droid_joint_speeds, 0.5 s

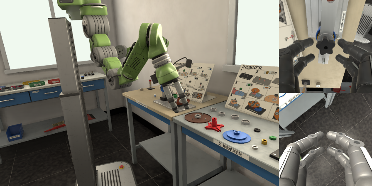R joints 70 25 18 86 135 145 169, 316 -696 239, 29 -22 -93, -36 -93 10, 4, tips 18 -10 147, 18 10 147, -18 10 147, -18 -10 147. L joints -17 0 84 19 47 -131 81, 534 65 190, -1 3 -100, -96 -28 0, 47, tips 19 31 147, 18 -32 147, -18 -31 147, -18 31 146. Torso joints 771. Base. Camera 63 -1243 455, 20 94 -26, 97 -23 -8

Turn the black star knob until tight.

[0.00, 0.00, 0.00, 0.00, 0.00, 0.00, 0.00, 0.97, 0.000, 0.000, 0.000, 0.000, 0.000, 0.000, 0.000, 0.000, 0.000, 0.000, 0.000, 0.000, 0.00, -0.01, -0.02, 0.04, 0.07, -0.05, 1.35, 0.63, 0.000, 0.000, 0.000, 0.000, 0.000, 0.000, 0.000, 0.000, 0.000, 0.000, 0.000, 0.000, -0.001, 0.000, 0.000, 0.000]
